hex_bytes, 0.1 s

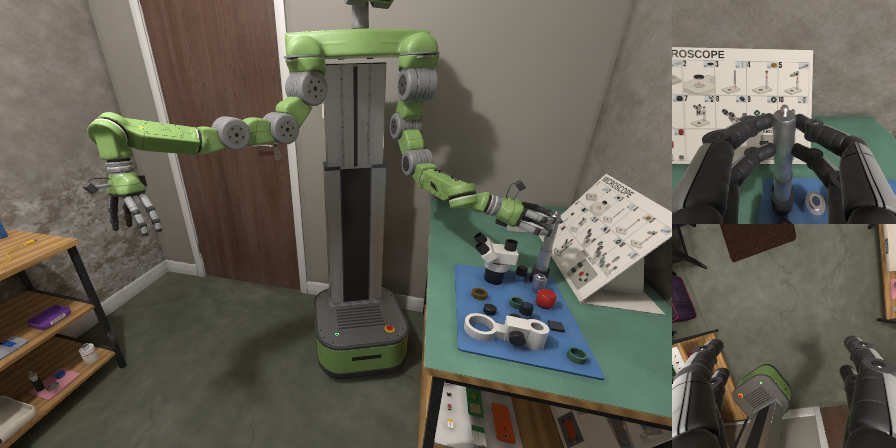R -562 352 778, 4 99 -14, -87 11 49, 126, tips 18 -74 147, 18 74 147, -18 74 147, -18 -74 147. L 598 386 801, 92 25 -29, -31 0 -95, 17, tips 19 16 145, 18 -17 146, -18 -16 145, -18 16 145. Base. Camera 1348, -1 42 91, 100 3 0

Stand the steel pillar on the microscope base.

8008008008008008000008008008008008008008008008008008008008398037F0800800800FC0800800800800800800800800800800800800800800800
